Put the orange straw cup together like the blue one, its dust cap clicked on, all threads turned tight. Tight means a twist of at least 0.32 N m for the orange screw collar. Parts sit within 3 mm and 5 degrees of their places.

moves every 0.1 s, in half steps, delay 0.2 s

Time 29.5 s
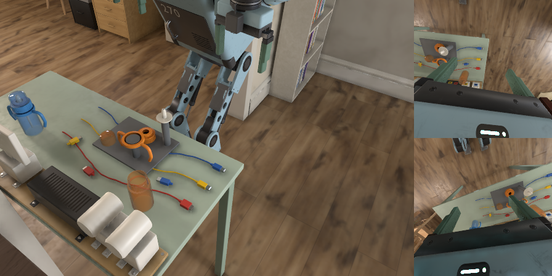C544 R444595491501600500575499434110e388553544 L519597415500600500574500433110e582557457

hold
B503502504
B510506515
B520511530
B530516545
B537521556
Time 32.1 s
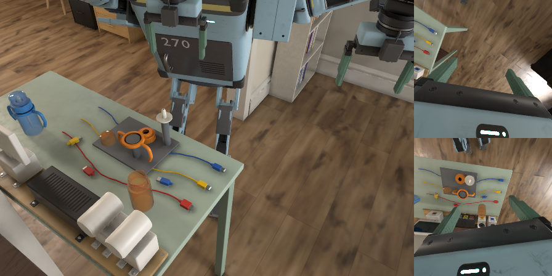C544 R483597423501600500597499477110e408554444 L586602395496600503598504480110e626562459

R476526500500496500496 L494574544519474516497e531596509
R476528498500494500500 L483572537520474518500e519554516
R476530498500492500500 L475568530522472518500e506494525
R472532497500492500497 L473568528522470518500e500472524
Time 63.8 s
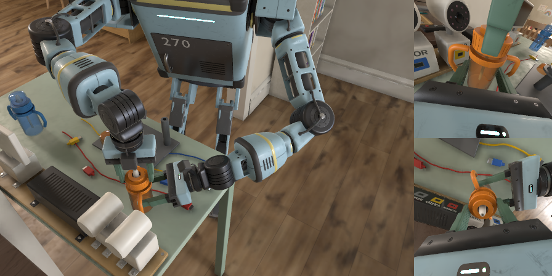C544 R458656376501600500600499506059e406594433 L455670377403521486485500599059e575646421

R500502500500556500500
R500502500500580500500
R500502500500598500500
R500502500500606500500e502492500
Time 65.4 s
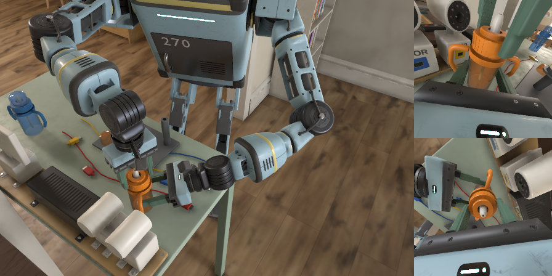C544 R458656376500600499417500444059e406591433 L455670377403521486485499599059e575646422

R500502500502608500500
R500502500500606500500
R500502500500604502500
R500502498502586500500
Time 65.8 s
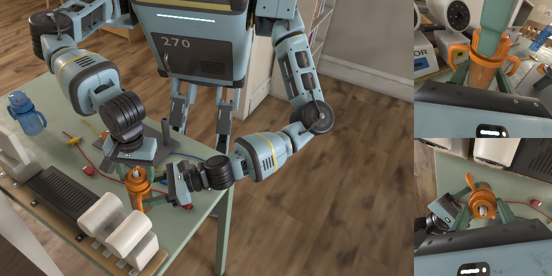C544 R458656376500600500402500521059e407590433 L455670377403522486485499599059e575646421

R500502500502564500500
R500502500500544500500
R500502500500528500500
R500502500502514500500
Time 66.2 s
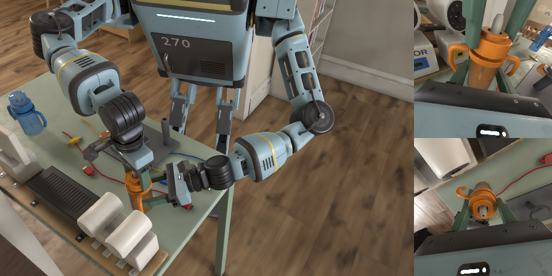C544 R458656376501600501438500578059e407589433 L455670377403521486485499599059e575646421

hold
hold
R500502500500520500500
R500502500500540500500
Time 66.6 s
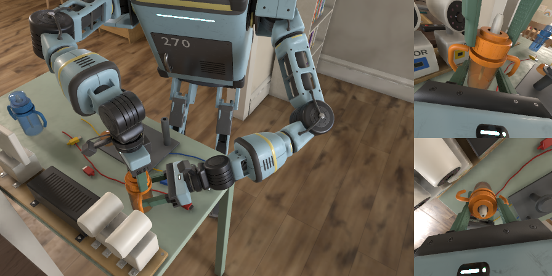C544 R458656376501600501445500584059e407589433 L455670377403521486486499599059e575646421

R500502500500548500500
R500502500500552500500
R500502500500556500500
R500502500502556500500e506490499
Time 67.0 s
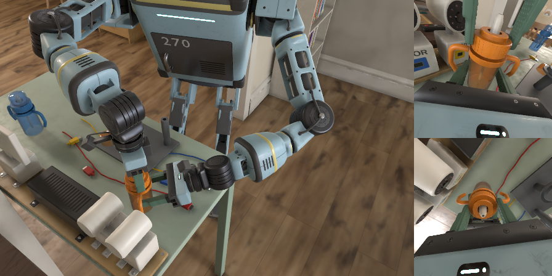C544 R458656376501600500471500596059e407589433 L455670377403521486486500599059e575646421

R500502500502556500500
R500502500500554502500
R500502500500556502500
R498500500500486500500 L500500498500498500500
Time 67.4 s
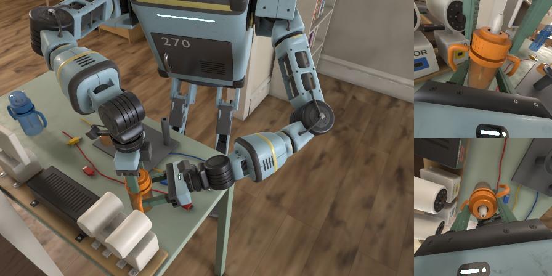C544 R458656376501600500507500600059e407587433 L455671377403521487486499599059e575646421

hold
hold
L502500500
hold
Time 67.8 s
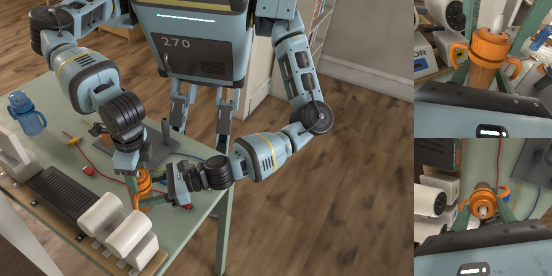C544 R459656376501600500511500599059e407587433 L455671377403521487486500599058e574646421

R498500500500500500500
R498500500500506500500
R500500500500510500500
R500500500500512500500
R500500500500510500500
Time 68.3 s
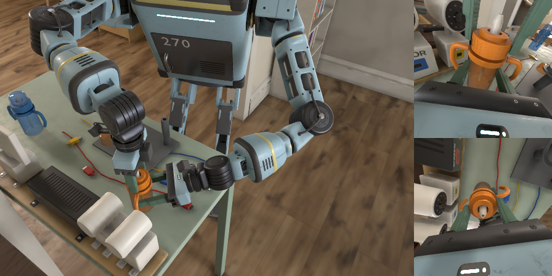C544 R459656376501600500514500599059e407587433 L455671377403521487487500599058e574646421

L502500500
hold
hold
R498500498500504500500
R498500498500508500500
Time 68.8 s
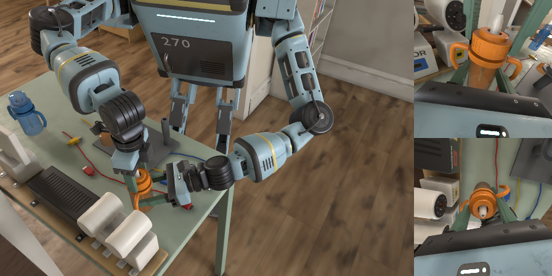C544 R459656376501600500518500598059e407587433 L455671377403521487487500599058e574646422

R498500500500512500500
R498500500500512500500
hold
hold
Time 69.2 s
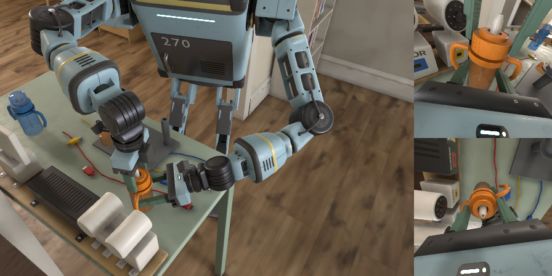C544 R459656376502600500523499597059e407587433 L455670377403522488488500599058e574646421

R498500498500504500511
hold
hold
hold
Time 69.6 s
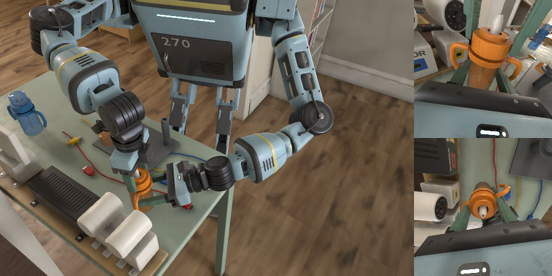C544 R458656376502600501525499597070e407587433 L455671377403521487487500599058e575647422

R502496500
R502474500
R498446504
R486426523500498500500
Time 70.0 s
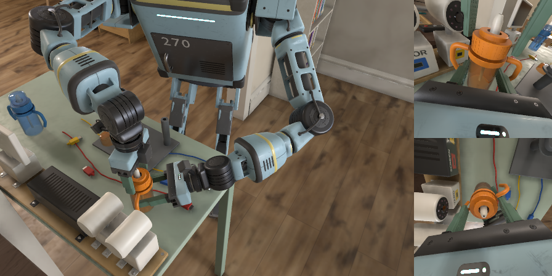C544 R459654376502600501525499597070e407586433 L455671377403521487486500599058e575647422

R472426548500496500500
R453454574500490500500
R441490595500486500500
R436518605500482502500
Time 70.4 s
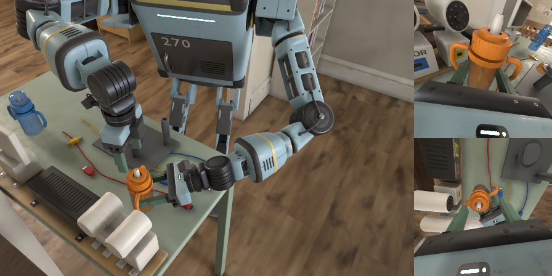C544 R453640386501600500522500598070e396577439 L455671377403521487486500599058e575647422

R438532605500480502500e410498562
R441542603502480500500e420506561
R441550599502480500500
R443556595502480500500
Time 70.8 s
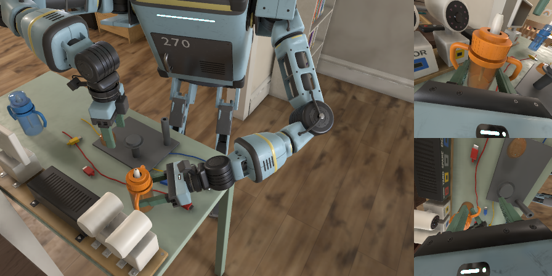C544 R439646408500600499508501600070e376576452 L455671377403521487486500599058e575647422

R445560593502482500500
R450564586500486500500
R457568574500488502500
R471562552e475526532
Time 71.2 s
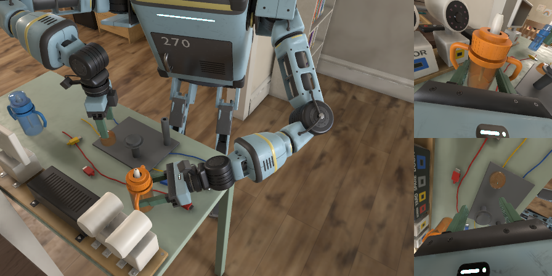C544 R428657426500600499496501600070e365581463 L455671377403521487486500599058e575647422

R484548527502498500500
R493526509
hold
hold
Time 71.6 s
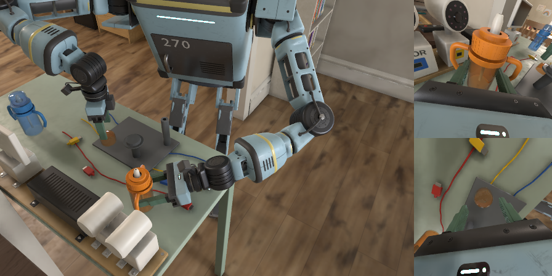C544 R422669435500600500491500600070e359588471 L455671377403521487486500599058e575647421

hold
R500526500500500500497
R502550500500500500495
R502546502
R500530502500500500474
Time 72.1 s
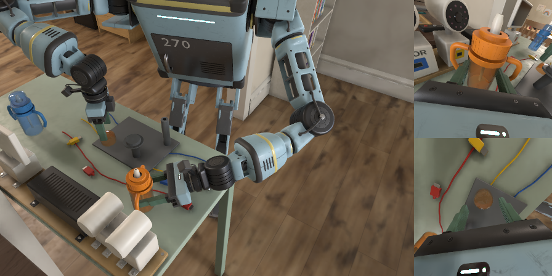C544 R422672435500600500491500600067e359590471 L455671377403521487486500599058e575647421

R500514500
R500504500
hold
R500500500
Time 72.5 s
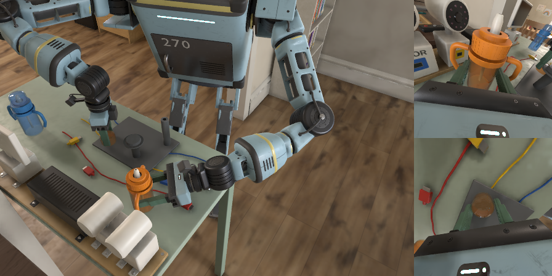C544 R422679436500600500491500600046e359594469 L455671377403521487486500599058e575647421

R500484498
R503464494500500500492e500476502
R510438483e504462496
R519420472e511454487
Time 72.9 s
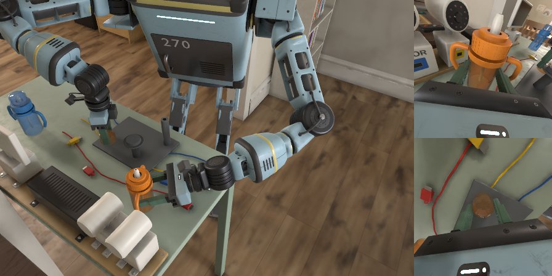C544 R422675435500600500491500600045e359591470 L455671377403521487486500599058e575647421

R530412453e523454472
R540412437500500500504e538452457
R547418424e549458446
R550430416e555466445
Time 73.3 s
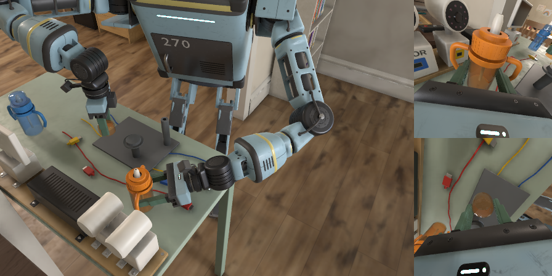C544 R429656425500600500491500600045e364581464 L455670377403521487486500599058e575646422

R554438410
R557446407
R559456405
R561466401
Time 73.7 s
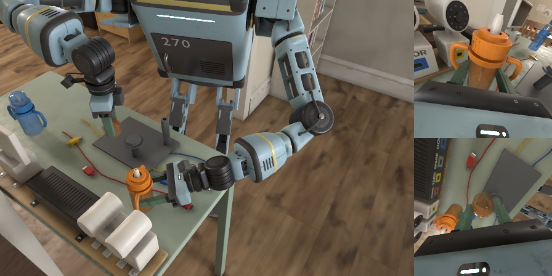C544 R441642406500600500491500600046e378575451 L455671377403521487486500599058e575647422

R561482401
R559496403
R547516420
R533530443
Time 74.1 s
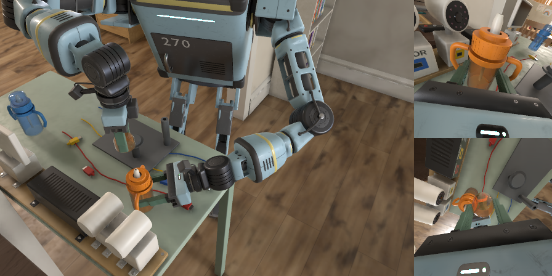C544 R454638385501600501491499600046e398576438 L455671377403521487486500599058e575647422

R517540465
R508540483
R501526494500500502500
hold
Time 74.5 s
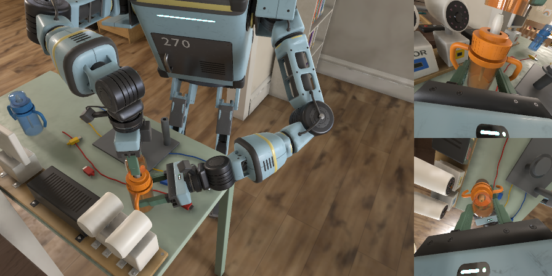C544 R460644377500600500491500600046e407580434 L455671377403521487486500599058e575647422

R500500500500500500490
R500500500
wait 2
R500502500500500504500
R500506500499500512500
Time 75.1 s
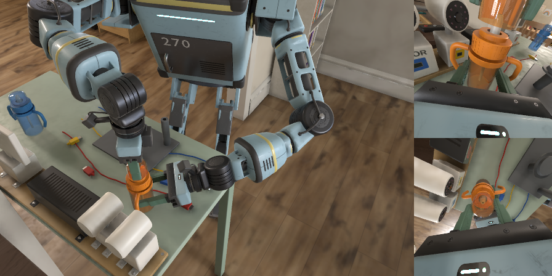C544 R460646376500600500491500600048e408582434 L455671377403521487486500599058e575647422

R500508500499500516500
R502510500498500518500
R500508500499500514500
R500508502499500508500
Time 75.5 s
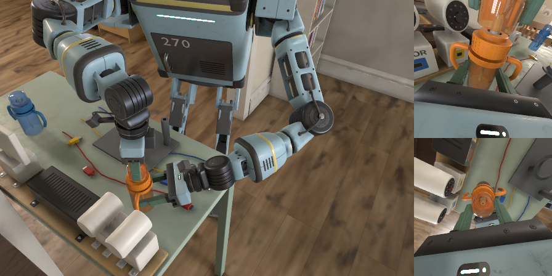C544 R460647376491600499491500600048e413582433 L455671377403521487486500599058e575647422

R496506500
R494504499500500498500
R492502499501500492500
R494504499501500484500
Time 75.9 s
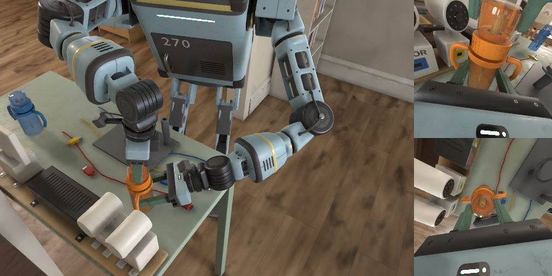C544 R459649376486599499491500600048e414582432 L455671377403521487486500599058e575647422

R498506500501500484500
R500508500501500486500
R500506500501500490500
hold
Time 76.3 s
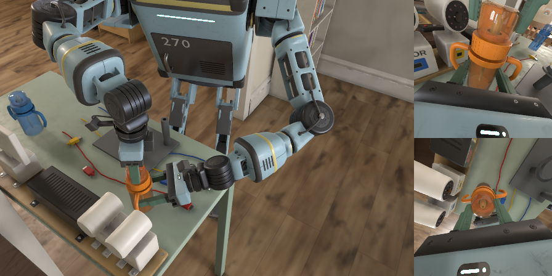C544 R459650376497600500491500600048e409584433 L455671377403521487486500599058e575647422

hold
R500512500
R500520500
R500528500
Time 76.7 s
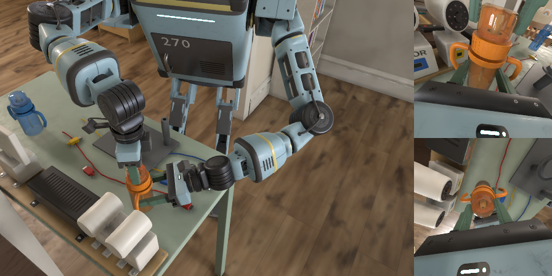C544 R459650376500600500491500600048e408584434 L455671377403521487486500599058e575647422

R500534500
R498534500
R498532500
R498520500
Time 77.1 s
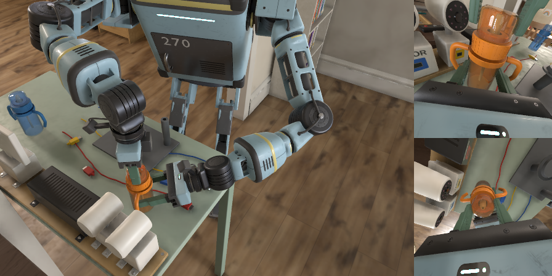C544 R459650376500600500491500600048e408585433 L455671377403521487486500599058e574647422

R498508500
R498502500
R500496500
hold
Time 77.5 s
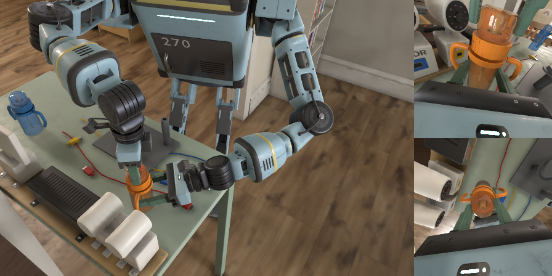C544 R459650376500600500491500600048e407585434 L455671377403521487486500599058e575647421

R500494500
hold
hold
R500500500
hold
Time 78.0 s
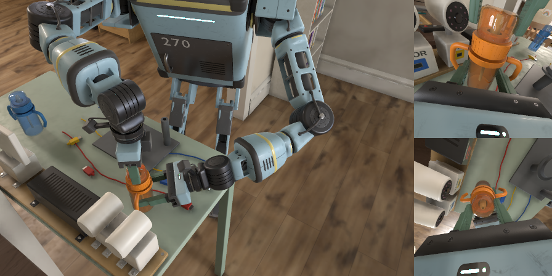C544 R459650376500600500491500600048e408584434 L455670377403521487486500599058e575646421

hold
hold
R500498500500500500518 L500502500500500500516
hold
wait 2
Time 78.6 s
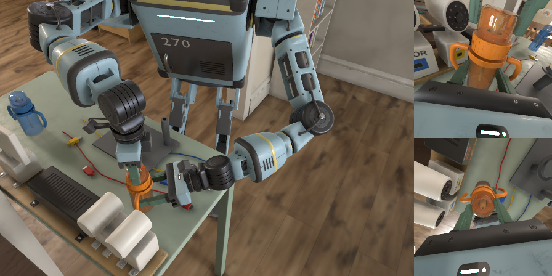C544 R459650376500600500491500600060e408584434 L455671377403521487486500599070e575647422

R500500500 L502498500
R498476502 L522494504
R497442506500500500509 L548488506500500500507
R492414517 L575478511
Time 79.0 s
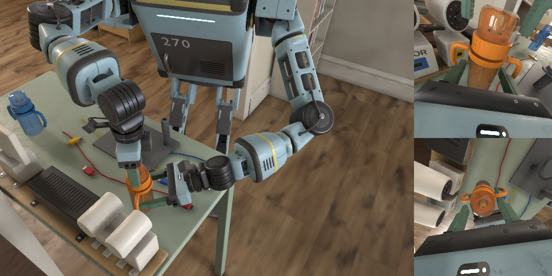C544 R459648376500600500491500600066e407583434 L457670377403521487486500599074e577646422

R485400533500500500507 L591470514500502500510
R478416542 L581468511
R478450544 L555470509
R485478529 L530480505
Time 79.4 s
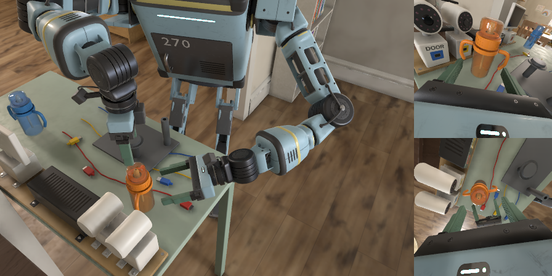C544 R456630381500600499491501600080e404575437 L472665379403521487487500599086e589643426

R493494511
hold
hold
hold
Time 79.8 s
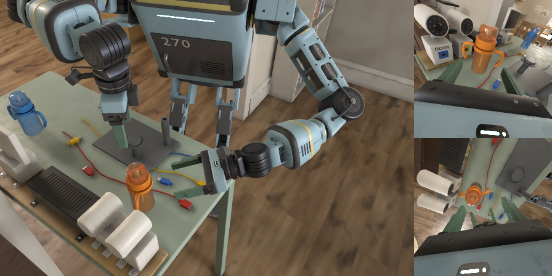C544 R454626386500600500491500600080e397571440 L478662380403521487487500599086e596640428

hold
hold
hold
hold
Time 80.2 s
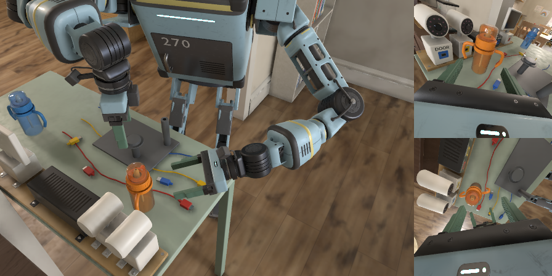C544 R454626386500600500491500600080e398571440 L478662380403521487487500599086e596640428

hold
hold
hold
hold
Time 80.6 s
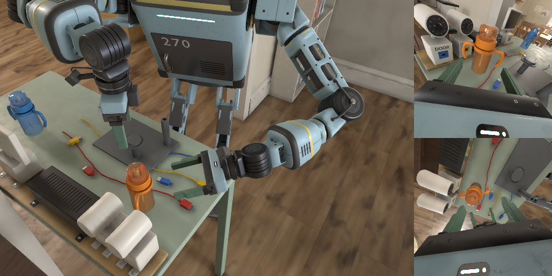C544 R454626386500600500491500600080e398571440 L478662380403521487487500599086e596640428

done
